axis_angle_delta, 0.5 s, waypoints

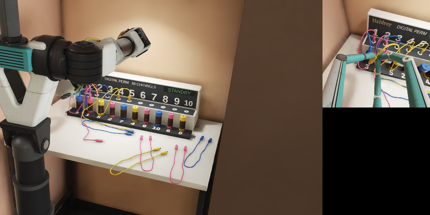R 576 101 179, 85 8 -53, -9 -95 -29, 5, tips 0 -11 198, 5 6 197, -3 7 197. Base. Camera -886 -646 864, 88 19 -43, 25 -97 8

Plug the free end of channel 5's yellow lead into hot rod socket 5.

position: 5.4 -9.4 -1.1; rotation: -0.79 -0.59 0.16 33.2; gripper: 3.4; thumb: 0.0 2.5 -1.1; index: -2.6 -1.8 -1.5; middle: 2.3 -1.9 -1.4
base: 0.0 0.0 0.0
